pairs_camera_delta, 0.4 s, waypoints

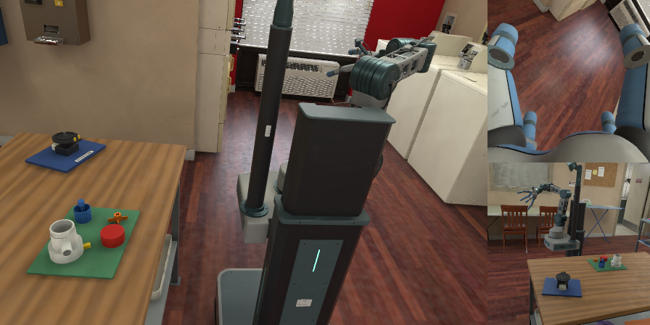R 413 -329 1294, -27 6 96, 96 2 27, 160, tips 0 -93 158, 93 0 158, 0 93 158, -93 0 158. Base. Camera 671, 11 -87 -49

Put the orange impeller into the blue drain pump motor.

position x=-1 y=+0 z=+0 | base forward=+32 left=+3 turn_left=+10.8
